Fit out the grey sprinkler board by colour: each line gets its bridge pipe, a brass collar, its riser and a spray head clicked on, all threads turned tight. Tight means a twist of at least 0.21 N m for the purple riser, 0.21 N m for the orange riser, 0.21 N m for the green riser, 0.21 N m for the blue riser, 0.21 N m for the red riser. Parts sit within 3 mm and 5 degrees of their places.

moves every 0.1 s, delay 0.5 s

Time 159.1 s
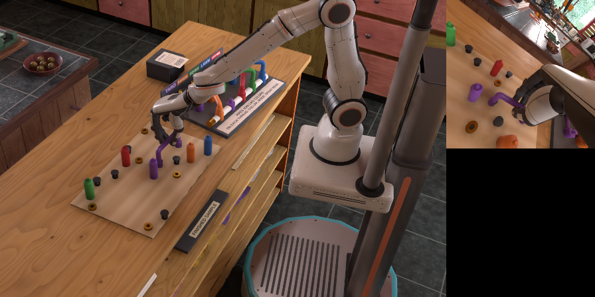C541 R473784594500600499412500547011t521551677i534583678m509583678r486558591l470556582e587659595

R515476527500517500500
R519477536501518500500r499501496l500501497
R522478542501517500500
R524480545501515499500r499501497l500501497
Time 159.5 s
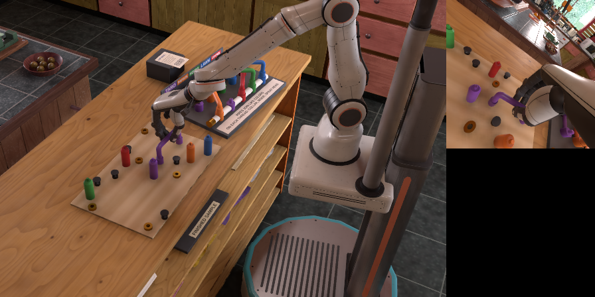C541 R474778596500600499413500550010t521552676i533583678m509583677r486557586l470557578e591657595

R525482546501515499500
R524483545501516499500r500502498
R524484546501518500500
R524485545502518499500
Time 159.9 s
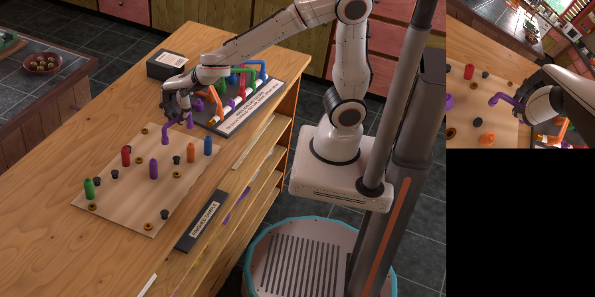C541 R482768610498600499429499570010t521552676i533583678m509583677r486558582l470558574e601656597

R524486545502518499500
R524488545502519499500
R523494542502519499500
R520500538502519499500
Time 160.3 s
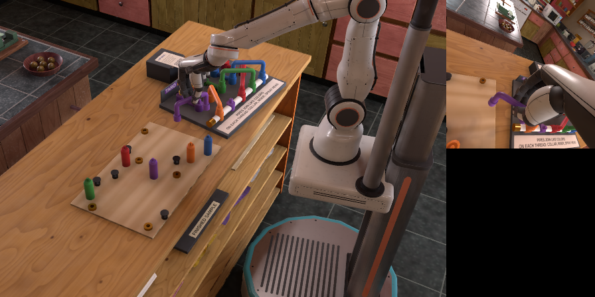C541 R493761629498600499447500585010t521552676i533583678m509583677r486560580l469559572e610655598

R516509531501516500500
R512519525501511500500
R509525518501506499500
R505525510
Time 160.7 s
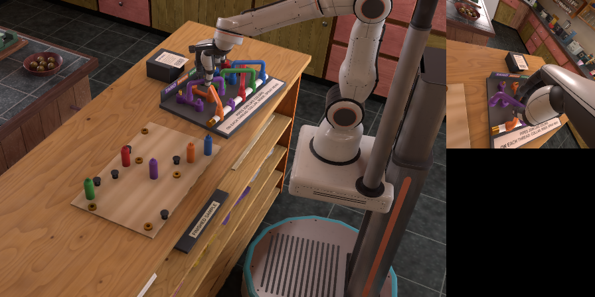C541 R504756647499600501472499596010t521552676i533583678m509583677r486560579l469559572e613655597

R503518503
hold
R501501500
hold
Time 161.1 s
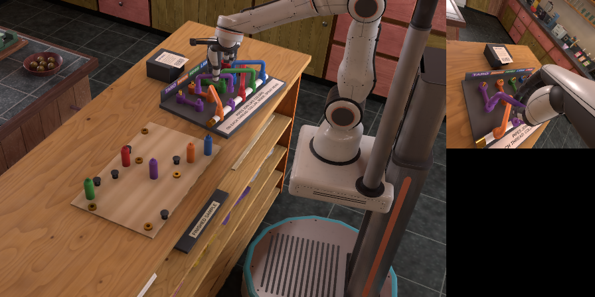C541 R509763658499600501489499599010t521552676i533583678m509583677r486560579l469559572e608655599

hold
hold
hold
hold
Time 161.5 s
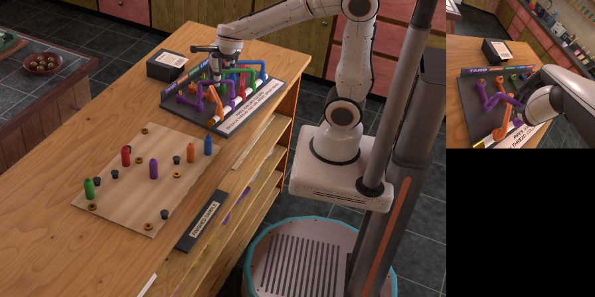C541 R510768659499600502490498599010t521552676i533583678m509583677r486560579l469559572e606655599

hold
R500500498501500501500
R500502496502500501500
R501503496503500501500
R501504498502500501500
R501504499501500501500
R501505500
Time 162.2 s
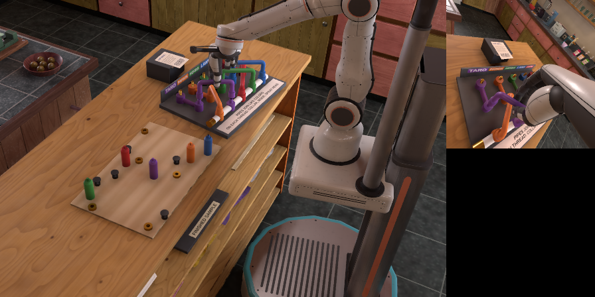C541 R510768659499600502490498599010t521552676i533583678m509583677r486560579l469559572e606655599

R500505500
R500504500
R500505500
R500506500
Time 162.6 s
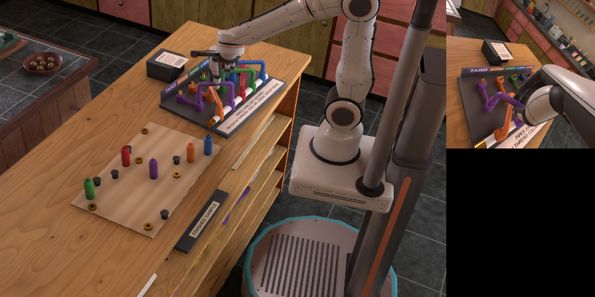C541 R510770658498600505490494599010t521552676i533583678m509583677r486560579l469559572e606655599

R500506500
R501506500
R500507500
R500507500
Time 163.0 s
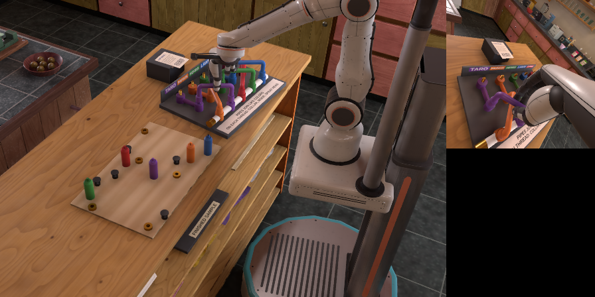C541 R510772658498600505490494599010t521552676i533583678m509583677r486560579l469559572e605655599

R500507500t504529489i497484494r499501500
R500507500
R500500500
Rt504531488m499486494
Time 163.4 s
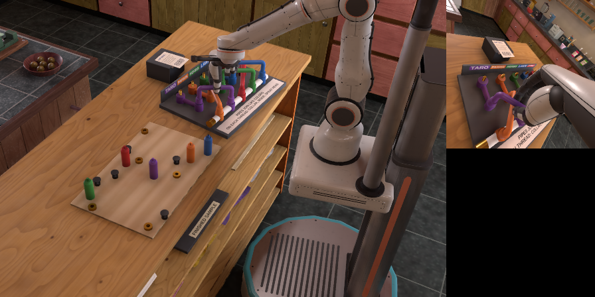C541 R510774658498600506490494599010t521552676i533582678m509583677r486560579l469559572e603656600

R500500500
hold
hold
hold
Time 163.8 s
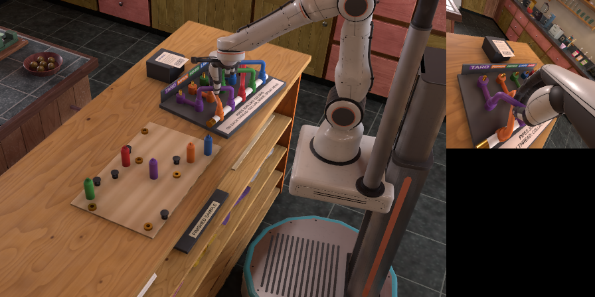C541 R510775658497600506490494599010t521552676i533582678m509583677r485561580l469559572e603656600

Rt502522492i498489496m499490495
Rt501506498i500497499m500497499
Rt500499500i500501500m500501500
Rt500499500i500501500m500501500
Rt500499500i500502500m500502500
Rt500498500i500502500m500502500
Rt500494500i500505500m500505500r500499502l500499502
R501500500t501494500l500499504
Rt501496500m500502500r500497509l500498504
Rr500498506l501498508
R500497500l501499505
R501491500r500500503l501500504
